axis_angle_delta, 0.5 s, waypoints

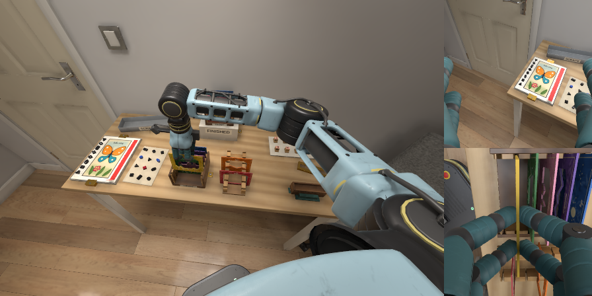R 502 -63 968, 4 3 -100, 87 -50 2, 0, tips 19 -7 131, 19 7 131, -19 7 130, -19 -7 130. L 413 404 1244, 93 -4 -36, -4 -100 1, 112, tips 19 66 131, 19 -66 131, -19 -66 131, -19 66 131. Base. Head -24 49. Camera 124 -30 1419, 60 -27 -75, -41 -91 0

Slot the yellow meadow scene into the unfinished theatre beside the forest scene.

right position: 0.3 0.6 -4.4; rotation: -0.89 0.46 0.01 2.6; thumb: 0.0 1.0 -0.5; index: 0.0 -1.6 -0.8; middle: 0.0 -1.4 -0.8; ring: 0.0 1.4 -0.7
left position: 0.0 0.0 0.0; rotation: 0.67 -0.75 -0.01 0.1
base: 0.0 0.0 0.0
head: 0.1 0.0
